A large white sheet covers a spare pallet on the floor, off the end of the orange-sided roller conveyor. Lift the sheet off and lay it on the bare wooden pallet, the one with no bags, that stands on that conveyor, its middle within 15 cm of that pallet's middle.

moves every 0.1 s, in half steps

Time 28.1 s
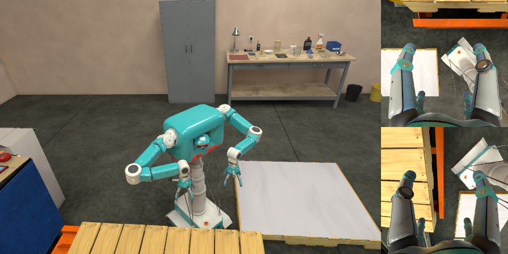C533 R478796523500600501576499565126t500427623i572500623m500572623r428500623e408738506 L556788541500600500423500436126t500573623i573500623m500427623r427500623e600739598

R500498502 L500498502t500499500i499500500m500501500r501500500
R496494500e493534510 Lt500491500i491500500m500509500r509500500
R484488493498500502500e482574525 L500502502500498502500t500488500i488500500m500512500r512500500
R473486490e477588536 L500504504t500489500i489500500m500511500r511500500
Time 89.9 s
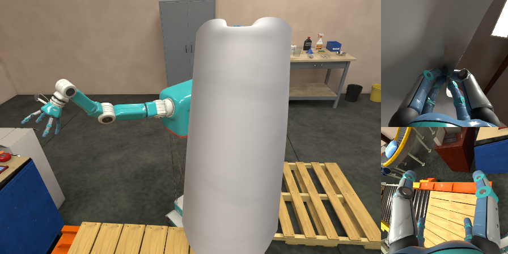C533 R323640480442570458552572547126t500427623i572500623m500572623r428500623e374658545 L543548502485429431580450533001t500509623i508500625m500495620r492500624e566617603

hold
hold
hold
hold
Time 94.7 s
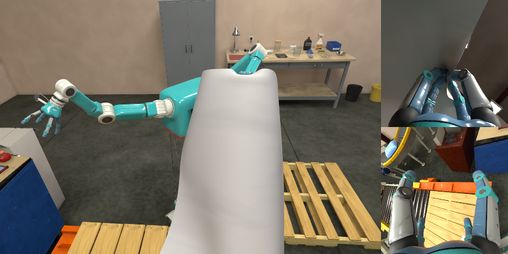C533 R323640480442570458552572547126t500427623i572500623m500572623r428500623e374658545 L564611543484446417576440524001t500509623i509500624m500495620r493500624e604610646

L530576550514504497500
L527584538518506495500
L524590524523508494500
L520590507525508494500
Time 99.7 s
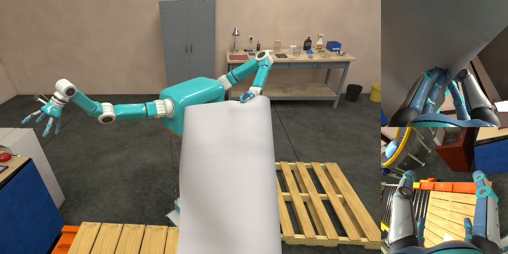C533 R323640480442570458552572547126t500427623i572500623m500572623r428500623e374658545 L564651546448490415564429469001t500508623i508500624m500494621r493500624e617624651

L461486491506526496500m500535465
L457486491508526497500
L452488493508526495500i459500458
L450488492506526494500
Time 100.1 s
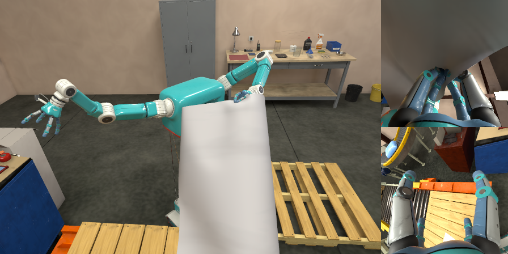C533 R323640480442570458552572547126t500427623i572500623m500572623r428500623e374658545 L554649544431498427552429453001t500508623i508500624m500494622r493500623e616623646

L446490492504526494500
L446490492506526494500
L452492493506524496500
L458492495506520498500e470480470
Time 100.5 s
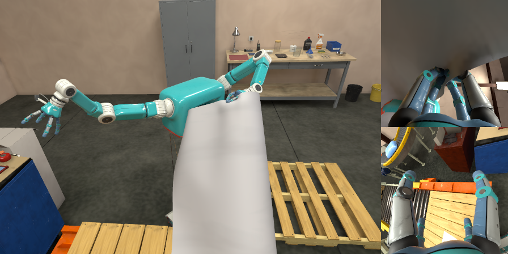C533 R323640480442570458552572547126t500427623i572500623m500572623r428500623e374658545 L543647542420503440541429442001t500508623i508500624m500494622r494500623e610619639

L468494498504516498500e474484476
L474494498504512498500
L486496499504508500500
hold
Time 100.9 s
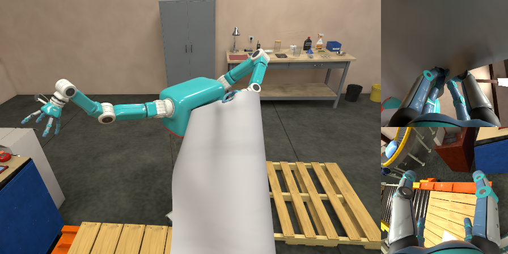C533 R323640480442570458552572547126t500427623i572500623m500572623r428500623e374658545 L538647542417505445536429439001t500508623i509500624m500494622r494500623e606617635

hold
hold
hold
hold
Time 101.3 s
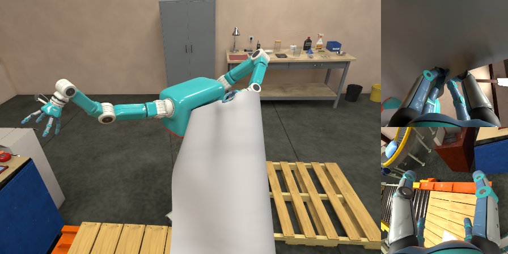C533 R323640480442570458552572547126t500427623i572500623m500572623r428500623e374658545 L539647542417505445536429439001t500508623i509500624m500494622r494500623e606617635

hold
hold
hold
hold
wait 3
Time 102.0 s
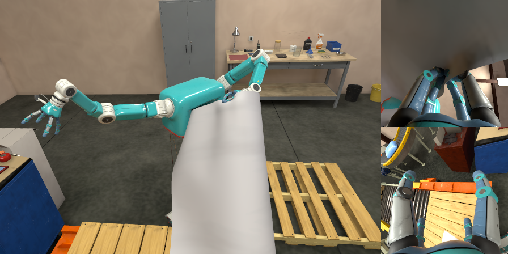C533 R323640480442570458552572547126t500427623i572500623m500572623r428500623e374658545 L539647542417505445536429439001t500508623i509500624m500494622r494500623e606617635

hold
hold
L504472496498500506500
L513446489493494510500
L519424483491490513500e501492514
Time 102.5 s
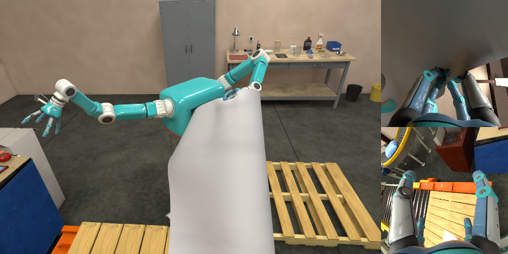C533 R323640480442570458552572547126t500427623i572500623m500572623r428500623e374658545 L540643540418502443539429442001t500508623i509500624m500494622r494500623e607617636

L524410480489488515500e497490514
L526402478487486517500e497492512
L526404476487486517500e499494508
L526402476487486517500e498496502
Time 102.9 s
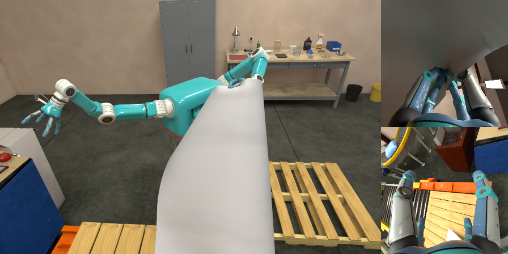C533 R323640480442570458552572547126t500427623i572500623m500572623r428500623e374658545 L546622535426486434554429454001t500508623i508500624m500494622r494500623e606615638

R500498502 L526402474485484517500e496496498
L520402473483484517500r538500460e492496493
L514400473483482517500e489494487
L510402471483482517500m500535464e483494481
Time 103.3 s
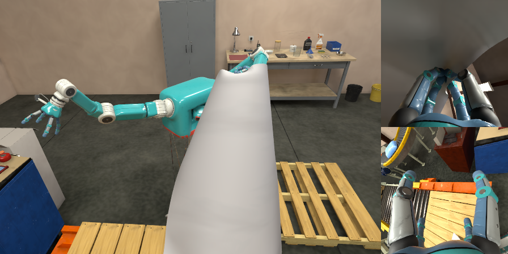C533 R323640480442570458552572547126t500427623i572500623m500572623r428500623e373658545 L550601528438470428567432470001t500508623i508500624m500494622r494500623e604613637

L506402466483484515500e476492472
L501404464481486515500e469492464
L495406462479488515500m500535463e461494457
L489406459477488512500
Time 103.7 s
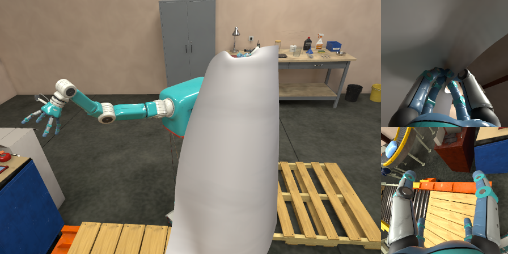C533 R323640480442570458552572547126t500427623i572500623m500572623r428500623e374658545 L551580520450454427577438486001t500508623i508500624m500494622r494500623e597612629

L481406459477486512500
L477408456477486512500
L475410454477486512500
L479420458481488513500
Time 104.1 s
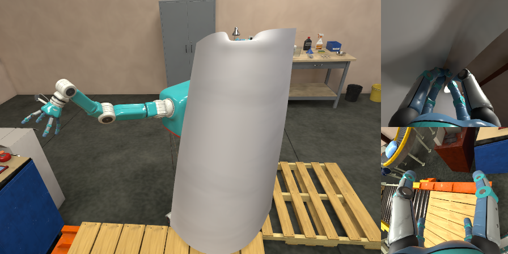C533 R323640480442570458552572547126t500427623i572500623m500572623r428500623e374658545 L547561510461439431583444503001t500508623i508500624m500494622r494500623e583612616

L480430467483490511500
L488444475485492509500
L491456483488494505500
L497474492492496503500
